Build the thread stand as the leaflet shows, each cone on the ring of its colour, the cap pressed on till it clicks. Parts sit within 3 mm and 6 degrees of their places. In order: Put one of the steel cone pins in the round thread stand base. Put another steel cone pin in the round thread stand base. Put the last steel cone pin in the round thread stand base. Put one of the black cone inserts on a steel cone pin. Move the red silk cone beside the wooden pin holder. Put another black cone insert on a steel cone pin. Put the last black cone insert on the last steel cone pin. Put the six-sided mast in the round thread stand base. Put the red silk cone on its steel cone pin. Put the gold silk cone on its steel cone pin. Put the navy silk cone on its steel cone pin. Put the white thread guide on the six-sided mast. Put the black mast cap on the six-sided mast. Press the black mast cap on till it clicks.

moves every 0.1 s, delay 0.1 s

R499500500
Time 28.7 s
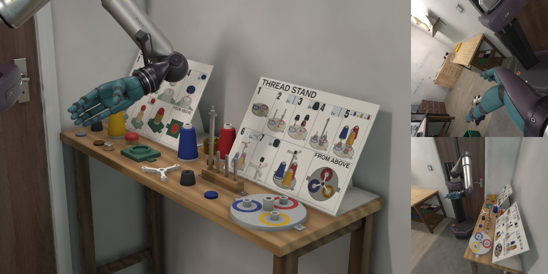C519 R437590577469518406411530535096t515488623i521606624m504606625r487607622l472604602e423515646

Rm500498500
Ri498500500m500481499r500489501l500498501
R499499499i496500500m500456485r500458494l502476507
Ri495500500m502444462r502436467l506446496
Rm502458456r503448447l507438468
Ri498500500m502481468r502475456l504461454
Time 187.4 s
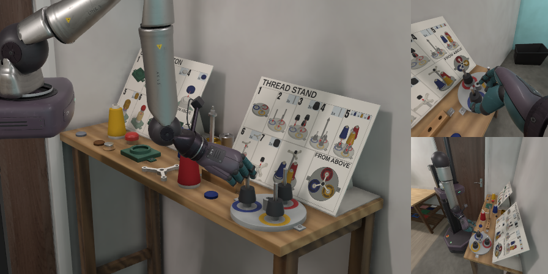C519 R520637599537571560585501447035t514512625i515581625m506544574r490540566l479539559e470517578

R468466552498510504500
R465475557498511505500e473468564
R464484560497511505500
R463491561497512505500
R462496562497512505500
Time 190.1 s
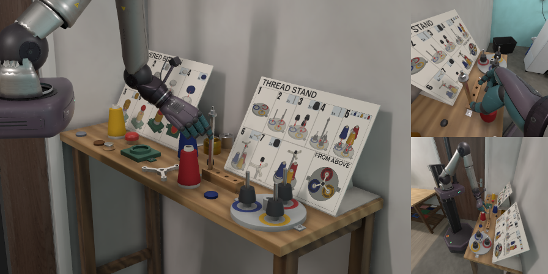C519 R498629649544580541564505423027t514518625i515576626m506544574r490540566l479539559e450503629

R512511509t501503499i501495499
R512510509t501507498i501492498m500500497r500500497l500500498
R510509507t500501499i500497499m501500500r500499500l501500500
R507506505501501500500t500505499i500495499m500500499r500500499l500500499
R505503503t500504500i500496500m500500497r500500497l501501498
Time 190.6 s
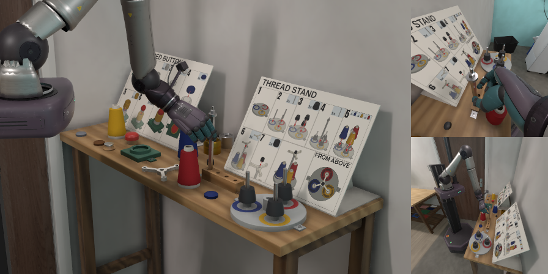C519 R502633652544580541564505423012t515527623i516565624m506544573r490540565l479539559e453507631

Rr500500497l501500497
Rt500499501i500502501m500500502r500500502l500500501
Rt500496501i499506501m500499503r500500502l500500502
Rr500500502l500500503
Rm500500502r500500501
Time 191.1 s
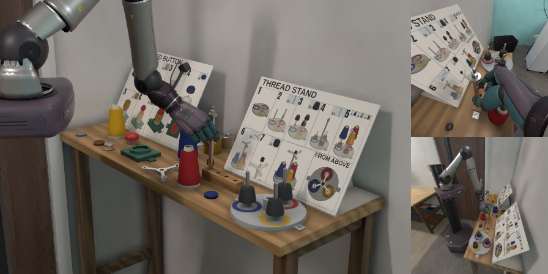C519 R503634653544580541563506422011t515528624i515566625m506543573r490540565l479539558e454508631

hold
Rt500499500m500501501
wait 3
Rt500505500i500495500
hold
Ri500495500
Rt500504500i501495500
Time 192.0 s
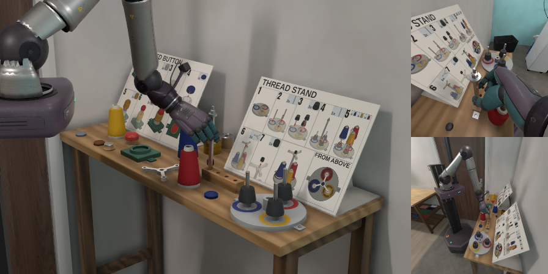C519 R503634653544580541563506422009t515530624i515564625m506544574r490540566l479539560e454508631

Rt500504500i501495500
Rt500504500i501495500
Rt499504500i500495500
Rt500501500i500499500
Rt500505498i500495498m500500499r500500499l500500499
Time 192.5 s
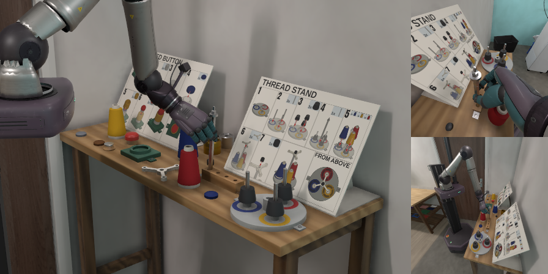C519 R503634653544580541563506422002t515534625i516559626m506544575r490540566l479539560e454508631

R499500499t501507497i501493497m500500497r500500497l500500497
Rl501500497
Rt500508498i501493498m500500497r500500497
Rm500500497r500500497l501501498
Rm500500497l500500498
Rm500500497r500500497l500500498
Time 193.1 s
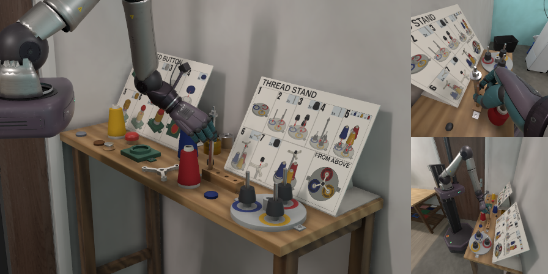C519 R503634653544580541563506422001t515535624i516558625m506544570r490540561l479540556e454508631

Rt501507498m500500497l500500498
hold
Rm500500498r500501499l501499500
Rl501499500
hold
Rl501499500
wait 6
R499491499
R499483499
R500475498
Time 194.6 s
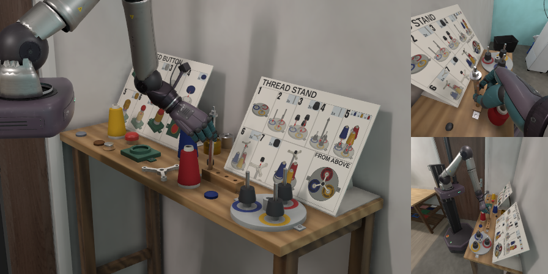C519 R503634653544580541563506422001t515535624i516558625m507544566r490541559l480538554e453508631

R500470497
R502464494
R505461490
R513467477499501500500
R522477462499502500500
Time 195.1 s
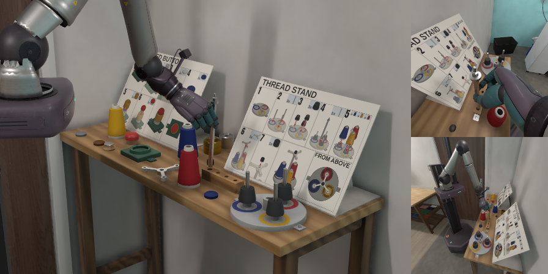C519 R504623652544580541563506422001t515535624i516558625m507544566r490541559l480538554e448499626

R531486449499502499500
R536490441499503499500
R537491437499503499500
R537491436499504499500
R538490436498503499500
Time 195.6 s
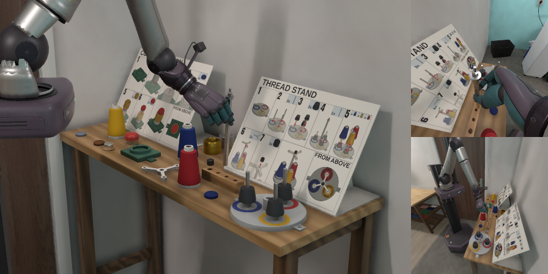C519 R515616635545580539561504421001t515535624i516558625m507544566r490541559l480538554e447494616

R538490436498503499500
R538489436498503499500
R537490437499503499500
R533495442499503498500
R528501451499503498500
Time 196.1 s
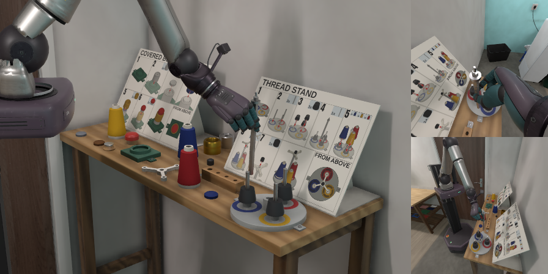C519 R530613610548581535557502418001t515535624i516558625m507544566r490541559l480538554e451494605

R519508465
R511513479
R505512490
R501509496
hold
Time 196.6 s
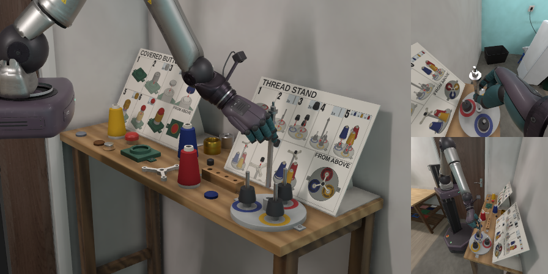C519 R538616597550580533555500417001t515535624i516558625m507544566r490541559l480538554e457498597

hold
hold
hold
hold
hold
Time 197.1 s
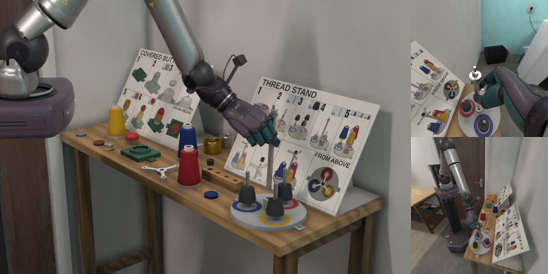C519 R539617597550580533555500417001t515535624i516558625m507544566r490541559l480538554e457499597

hold
hold
R498500499499499499500
R498501499
R497501499499498498500
hold
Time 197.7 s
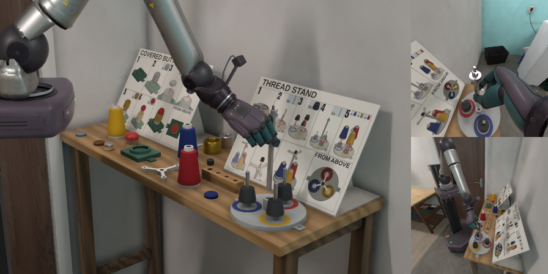C519 R538618597550580533556499417001t515535624i516558625m507544566r490541559l480538554e457499597

hold
hold
hold
hold
hold
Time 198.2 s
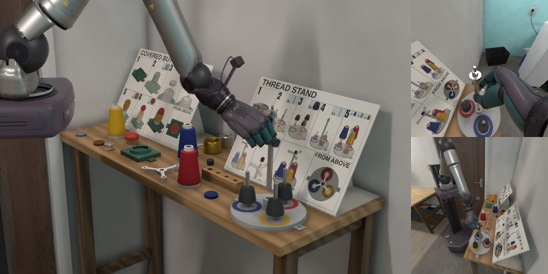C519 R538618597551580533557498418001t515535624i516558625m507544566r490541559l480538554e458499596

hold
R499504499
R500509499500499500500
R500512499
R500511499
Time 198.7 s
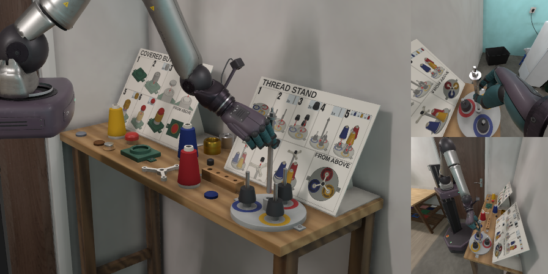C519 R538620597550580533557498418001t515535624i516558625m507544566r490541559l480538554e459500596

R499510499
R499509499
R499509499
R499510499
R499512500
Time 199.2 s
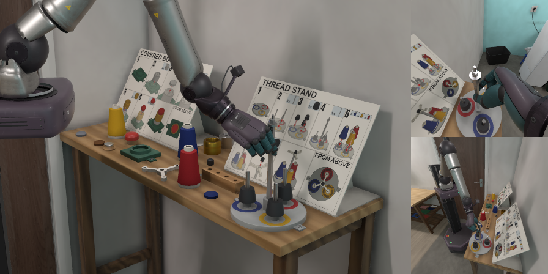C519 R538624597550580534558498418001t515535624i516558625m507544566r490541559l480538554e462503595

R499514500
R499515499
R498514499
R499509499
hold
